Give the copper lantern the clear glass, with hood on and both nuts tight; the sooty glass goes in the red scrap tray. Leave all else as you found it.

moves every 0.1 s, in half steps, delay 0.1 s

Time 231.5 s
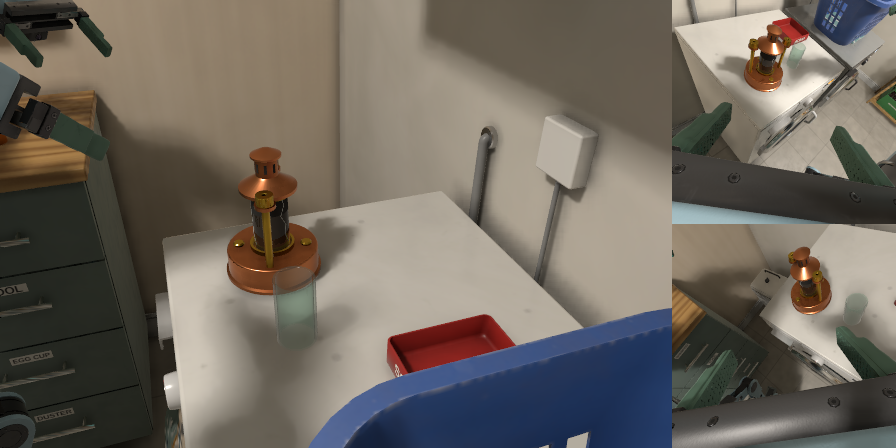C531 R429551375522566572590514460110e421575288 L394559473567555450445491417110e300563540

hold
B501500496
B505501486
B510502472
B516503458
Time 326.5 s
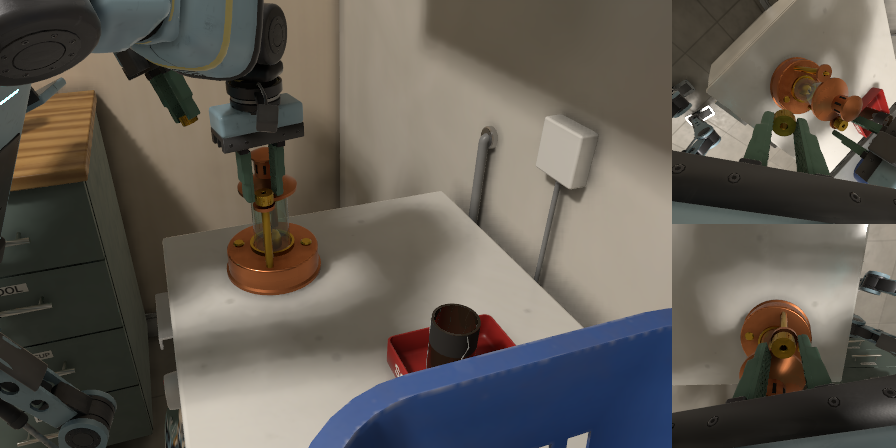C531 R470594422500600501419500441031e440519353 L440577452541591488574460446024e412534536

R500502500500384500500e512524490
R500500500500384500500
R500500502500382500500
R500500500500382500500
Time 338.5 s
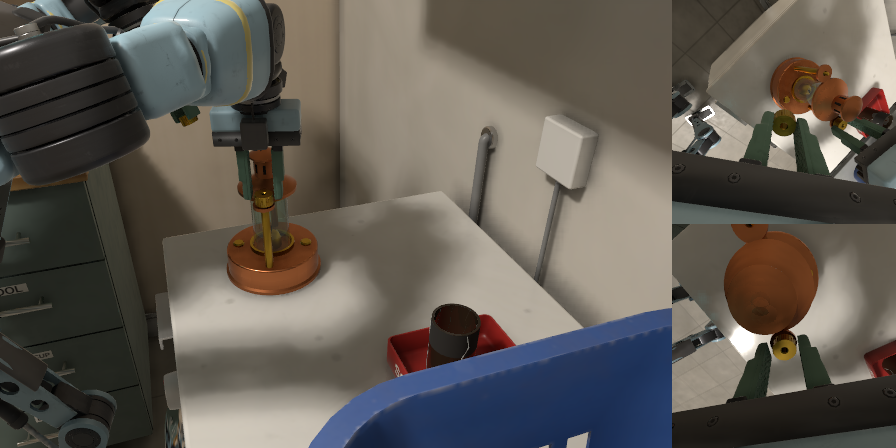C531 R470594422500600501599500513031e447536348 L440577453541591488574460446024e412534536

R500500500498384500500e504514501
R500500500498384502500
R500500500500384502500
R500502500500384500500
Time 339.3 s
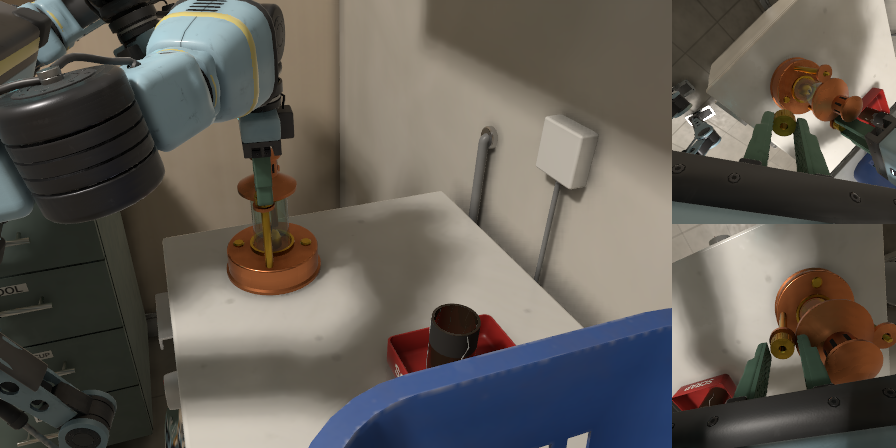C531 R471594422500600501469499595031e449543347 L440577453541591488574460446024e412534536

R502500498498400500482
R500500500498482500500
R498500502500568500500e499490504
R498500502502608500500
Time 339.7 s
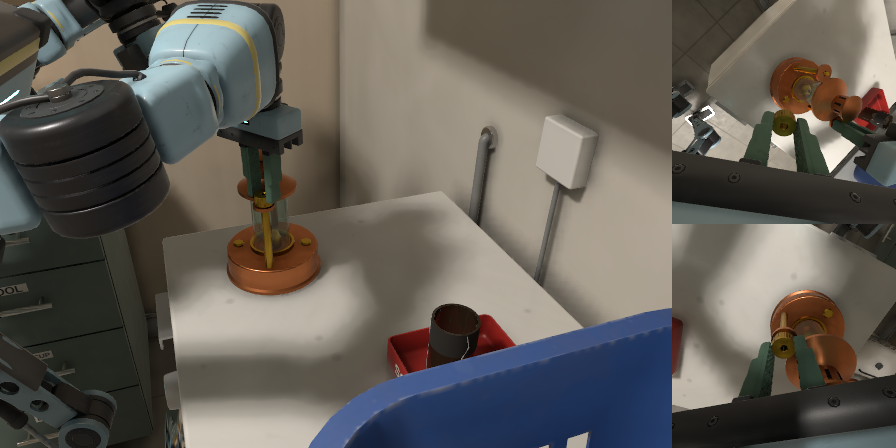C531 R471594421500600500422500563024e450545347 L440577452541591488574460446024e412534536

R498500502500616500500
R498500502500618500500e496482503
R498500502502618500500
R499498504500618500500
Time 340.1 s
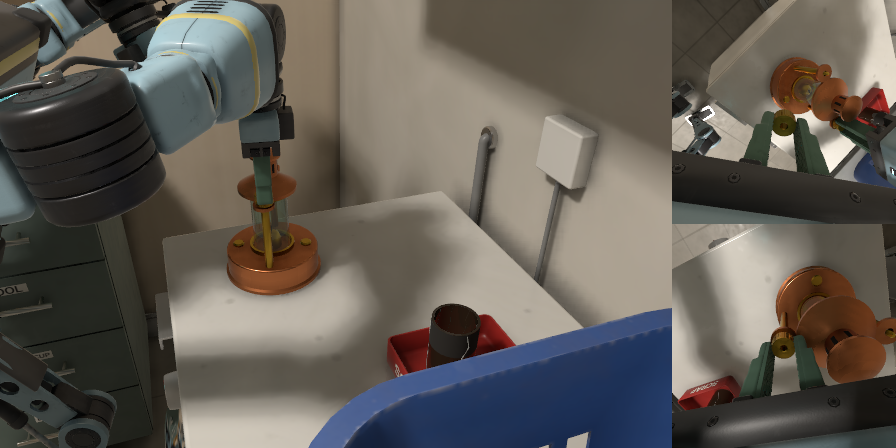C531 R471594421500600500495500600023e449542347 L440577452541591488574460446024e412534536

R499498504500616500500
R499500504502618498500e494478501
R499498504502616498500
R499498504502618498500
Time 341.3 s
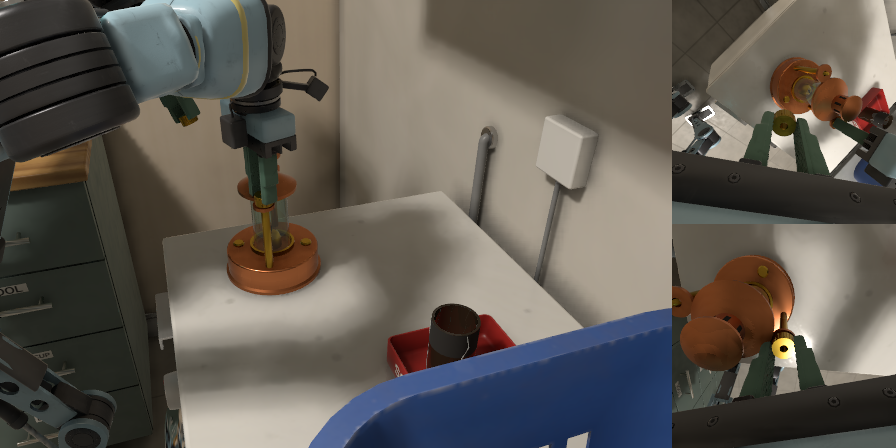C531 R470594421500600500552500415023e445530349 L440577452541591488574460446024e412534536

R503498504500618498500
R503498504500618500500e486470513
R502498502500618500500
R502498502500618498500
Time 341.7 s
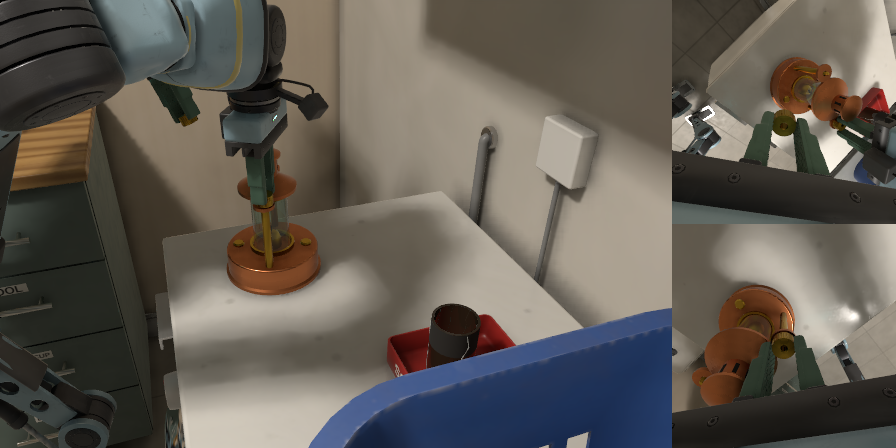C531 R470594421500600500468500405023e443525351 L440577452541591488574460446024e412534536

R502498502500618498500
R502496502500616498500
R502496502500608498500
R502496502500568498500
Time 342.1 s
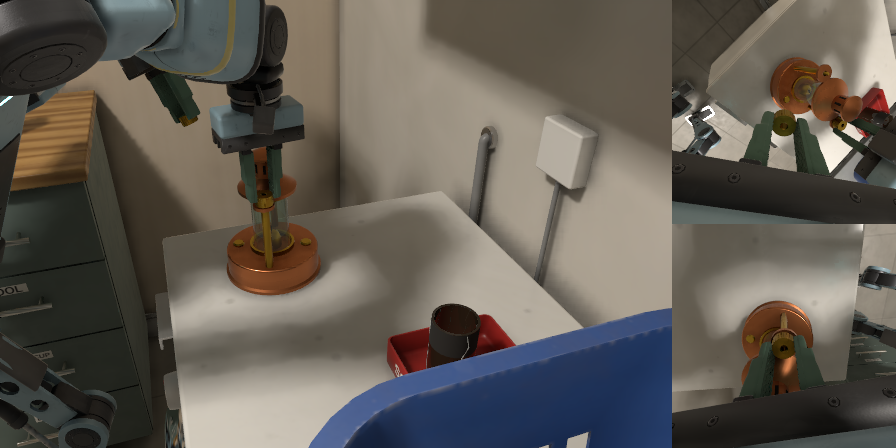C531 R470594422500600500406500465023e440519354 L440577453541591488574460446024e412534536

R500496502502524498500
hold
hold
R500496500500450500510
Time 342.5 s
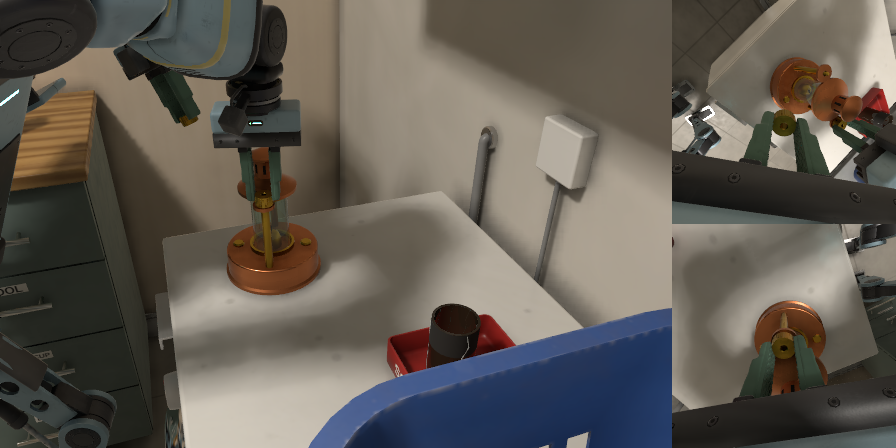C531 R470594422500600501400500495023e439517355 L440577452541591488574460446024e412534536

R500496502500402500508e512520488
R500500500500386500500
R500502500500384500500
R500502498498384500500
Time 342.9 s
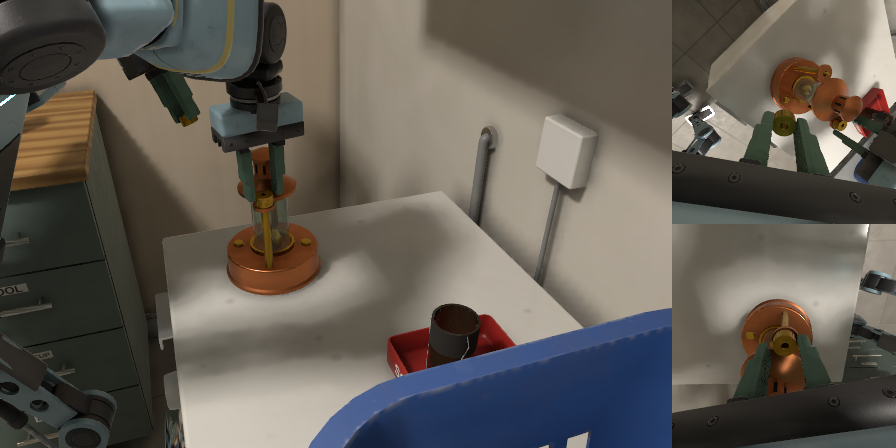C531 R470593422500600501419501441031e441520353 L440577453541591488574460446024e412534536

R500502498498384500500
R500502500500382502500e511522492
R500500500500384502500
R500500500500384500500
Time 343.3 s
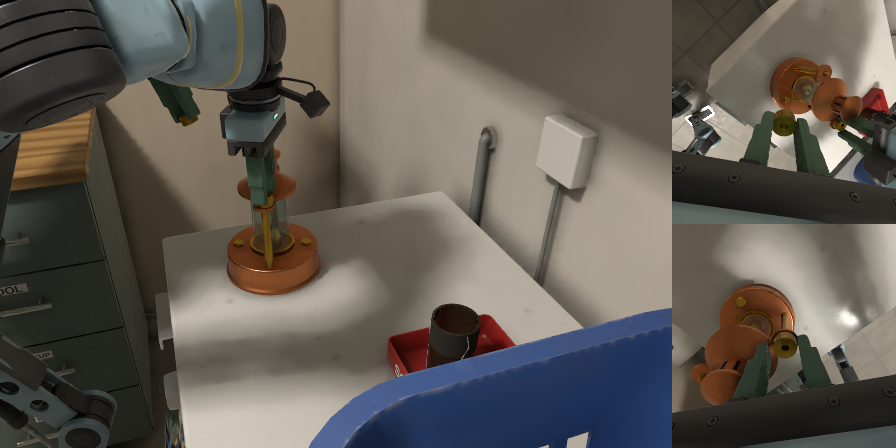C531 R471594422500600501494501400031e444526350 L440577453541591488574460446024e412534536

R500502500500384500500
R500500502500384500500
R500500500500384500500
R498500500500384500500
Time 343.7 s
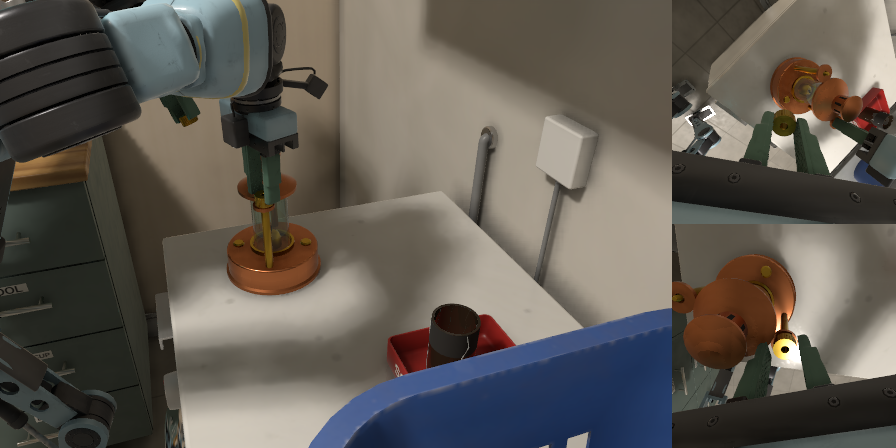C531 R471594422500600500573500432031e446532349 L440577453540591488574460446024e412534536

R500500500500384500500e506516499
R500500500500384500500
R500500500500384502500
R500502500498384502500
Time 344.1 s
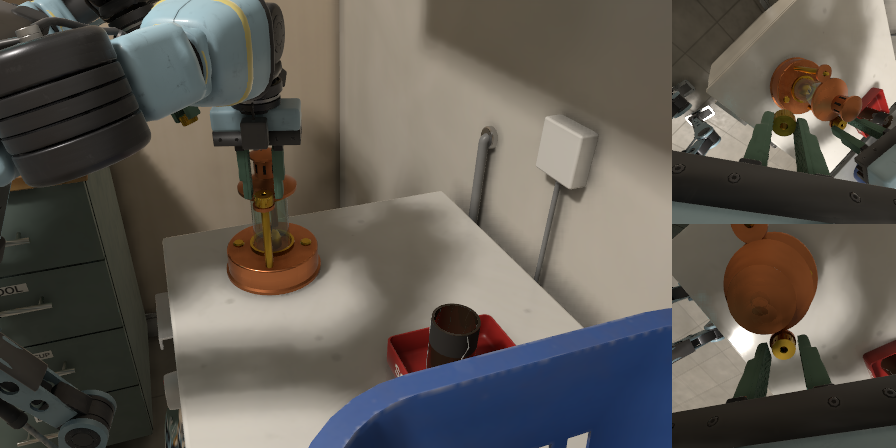C531 R471593422501600501599499513031e447536348 L440577453541591488574460446024e412534536

R500500500500384500500e504514501
R498500500500382500500
R500500500500384500500
R500500502500384500500
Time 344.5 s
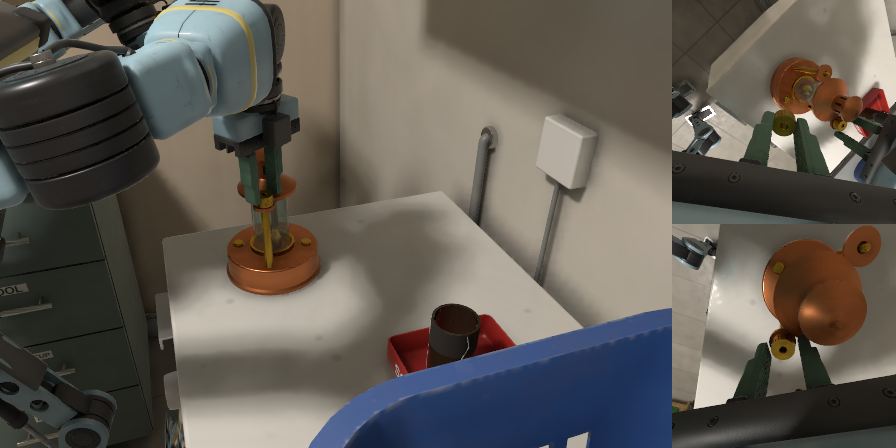C531 R470594422500600500553499585031e449540347 L440577453541591488574460446024e412534536

R500502500500384500500e502508500
R500500500500384500500
R500500500498384500500
R500500500498384500500
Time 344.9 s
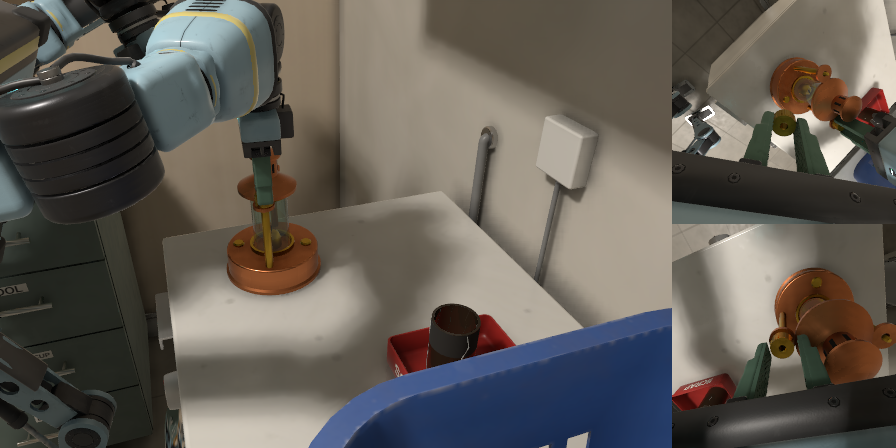C531 R471594422501600501468499595031e449543347 L440577453541591488574460446024e412534536

R500498500500398500482
R500500500500480500500
R498502502500570500500
R498500502500610500500e496482499
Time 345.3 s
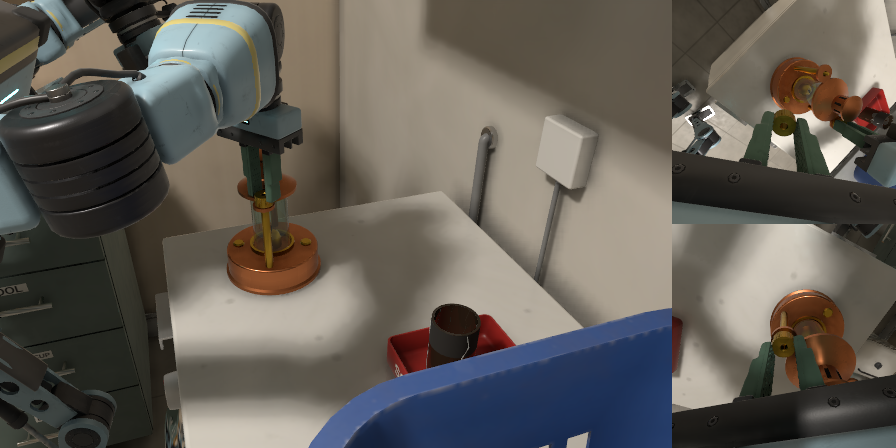C531 R471594422501600501422500563023e450545347 L440577452540591488574460446024e412534536

R498500502500618500500
R498500502500618500500
R496500503500616500500
R496500503502618500500
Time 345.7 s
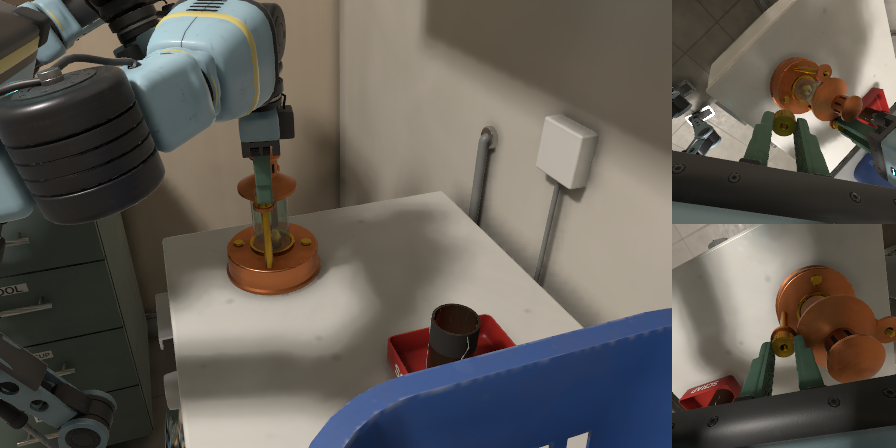C531 R471594421500600500495500600022e449542347 L440577452541591488574460446024e412534536

R497500505502618500500e498482500
R497500505502618500500
R497500505502618498500
R499500506502616498500e495480505
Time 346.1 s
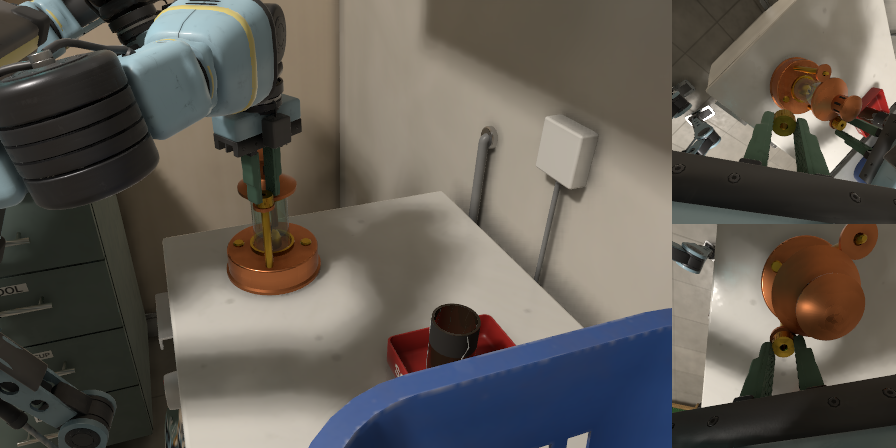C531 R471594421500600500574500567022e448539347 L440577452541591488574460446024e412534536

R499500506502618500500
R499500506502618498500
R499500506502616498500e493476505
R501500506502618498500
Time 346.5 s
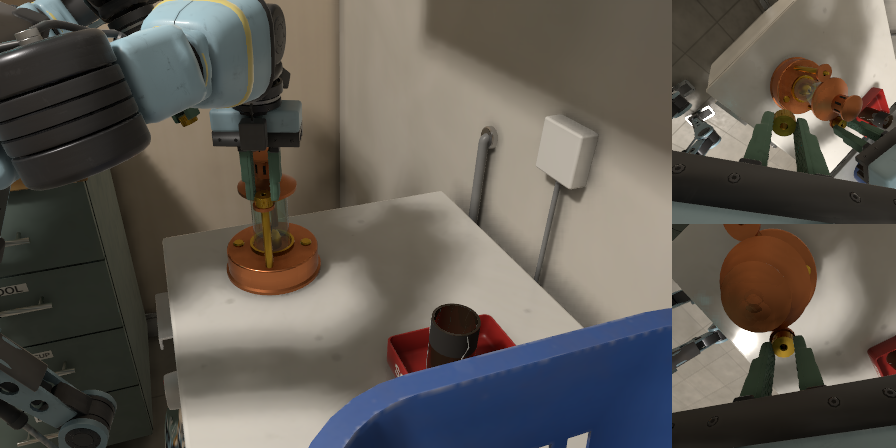C531 R470594421500600500599500486022e447535348 L440577452541591488574460446024e412534536

R501500506502618498500
R501500506502618498500
R503500506502620498500e489472508
R500500502500622500500
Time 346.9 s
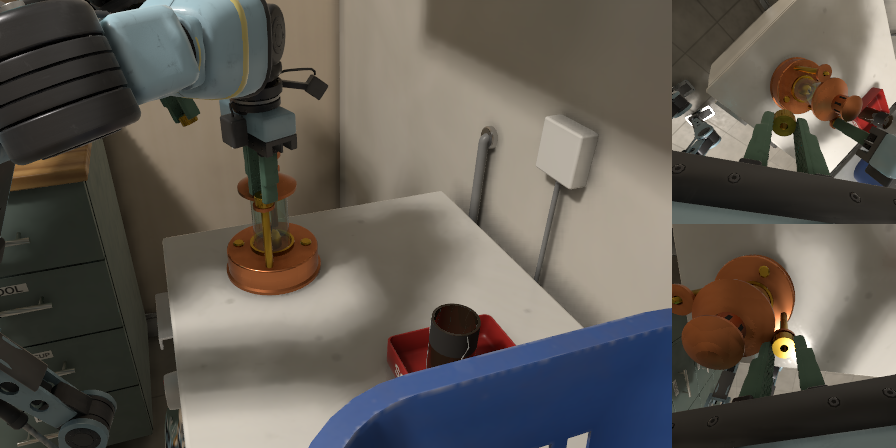C531 R471594421500600501554500416024e446531349 L440577453541591488574460446024e412534536

R496500501500614500500
R496498503500574500500
hold
hold
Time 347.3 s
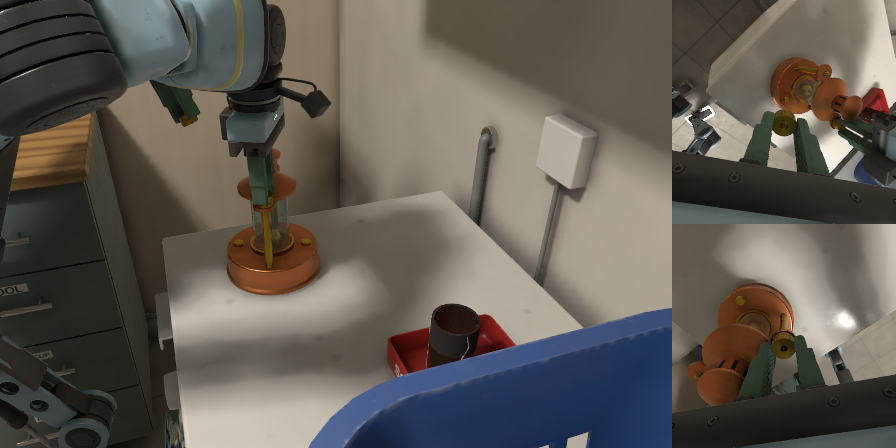C531 R470594421500600500484500401024e444526350 L440577452541591488574460446024e412534536

hold
R500498502502504500510
R500498502502504500508
hold
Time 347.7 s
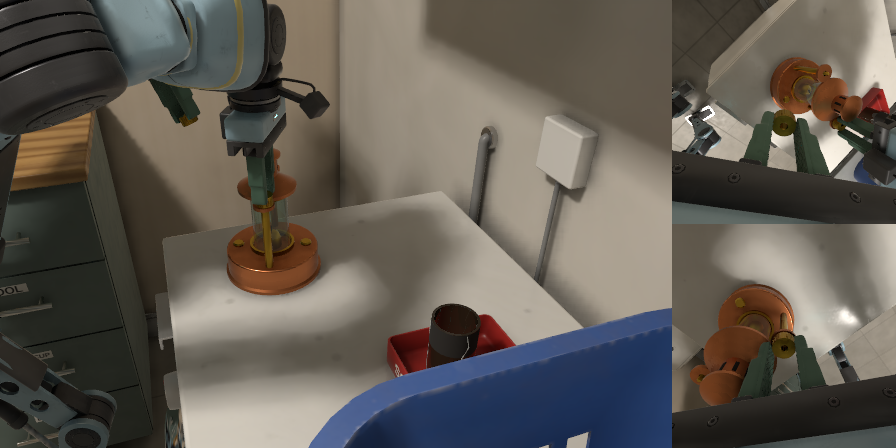C531 R470594422500600500482500402032e444526350 L440577453541591488574460446024e412534536

hold
R500488500
R500468500
R496450490500494498500
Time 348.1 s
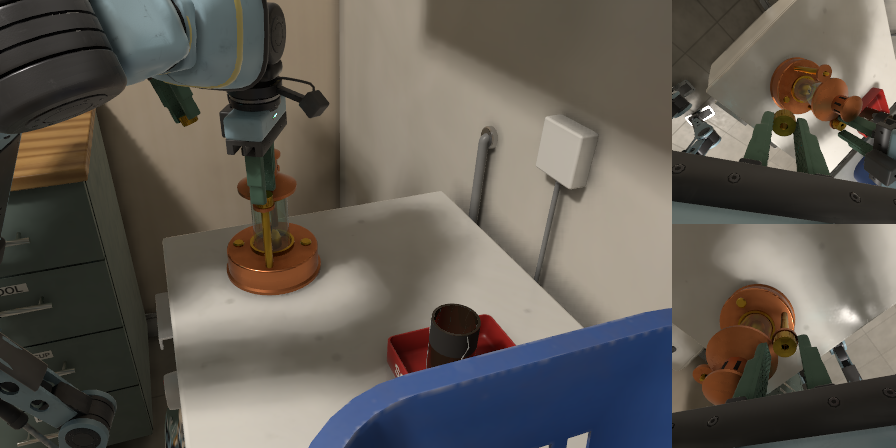C531 R470593422500600501481501402031e444526350 L440577453541591488574460446024e412534536

R489440471501484494500
R481446447502470487500 L512500498497490507500
R470464422501456480500e467468406 L536502496495474519500
R464480409500450478500e459474391 L560504494495458529500
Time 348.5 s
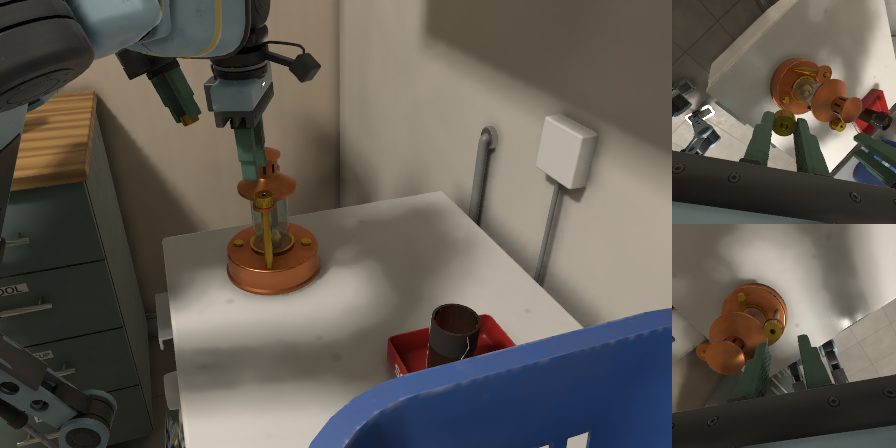C531 R468581416505600502493502400031e440520342 L441577453539591488576461448024e413534535

R463484407498448478500 L574502493494448536500
R463484407494446477500 L580504494496440537500
R464482409492448475500e456528390 L580502494500440535500
R462480409490450475500e455542392 L570502494503446530500
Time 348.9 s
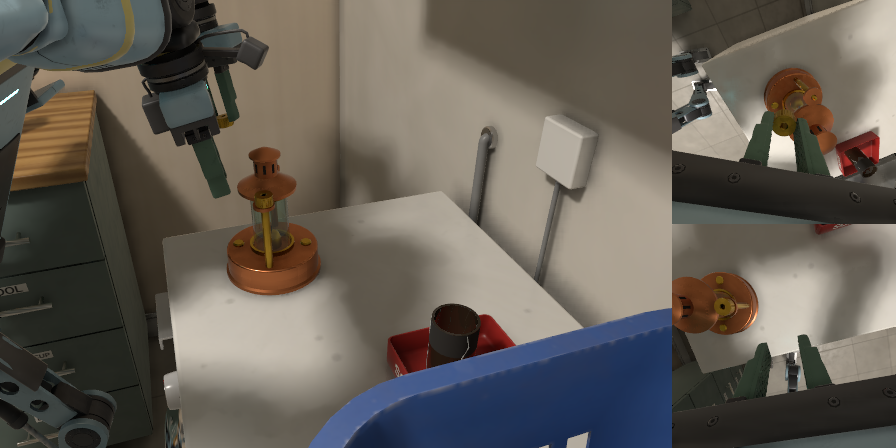C531 R461577395522597506532498405031e431517317 L456578452518598495597482483024e421534527

R464484411488450476500e452552397 L556502494504456524500
R469486424488458480500e449544416 L536500498504472513500
R476490445491470485500 L514500500503488506500
R486492468494482491500 L502498502
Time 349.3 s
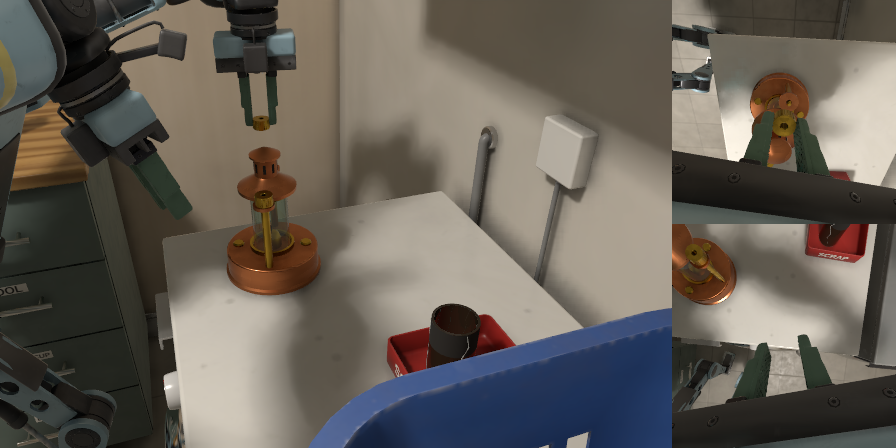C531 R453573376538592510562483424031e420527295 L469578451500600500599500515024e429534516

R494496487
R500500498
hold
hold
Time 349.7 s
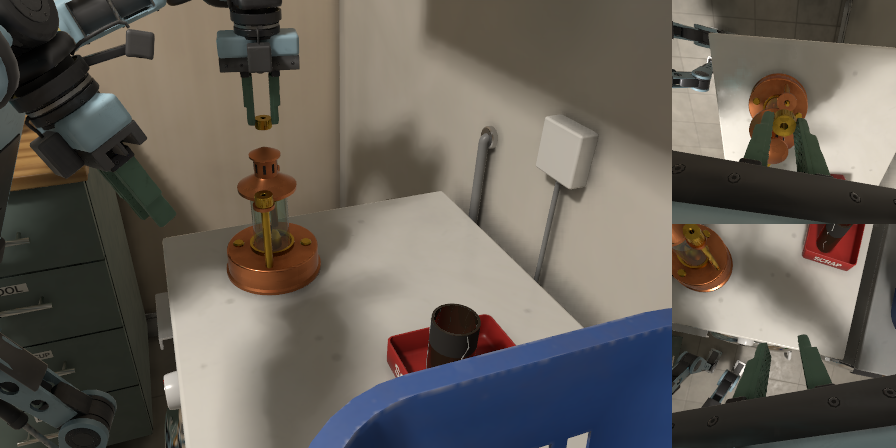C531 R451572372541591511567478429031e416529290 L469578451500600500599500517024e429534515

L504520497500500498500
L507542495500498498500
L508552497
L504548497
